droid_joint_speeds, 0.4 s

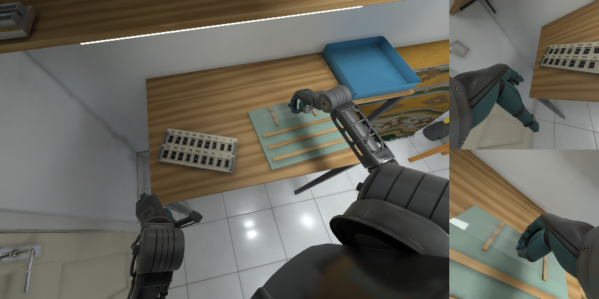R joints -35 31 41 111 38 -59 11, 330 -617 81, 2 -1 -100, 87 -50 2, 8, tips 15 35 124, 23 57 125, 6 57 125, -10 43 55. L joints 15 20 -51 136 -6 -107 52, 367 47 179, 0 0 -100, -100 0 0, 96, tips 15 12 123, 21 -106 124, 4 -106 125, -13 -107 122. Torso joints 554. Base. Head -45 66. Camera 202 -42 755, 29 -29 -91, -71 -71 0

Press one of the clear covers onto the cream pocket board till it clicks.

[0.23, -0.32, -0.49, 0.50, -0.87, -0.32, 0.65, 1.00, 0.000, -0.002, 0.001, 0.002, 0.002, 0.000, 0.001, 0.003, -0.001, 0.000, 0.000, 0.000, 0.00, 0.00, 0.00, 0.00, 0.00, 0.00, 0.00, 0.00, 0.000, 0.000, 0.000, 0.000, 0.000, 0.000, 0.000, 0.000, 0.000, 0.000, 0.000, 0.000, 0.000, 0.000, 0.000, 0.000, 0.00, 0.00]
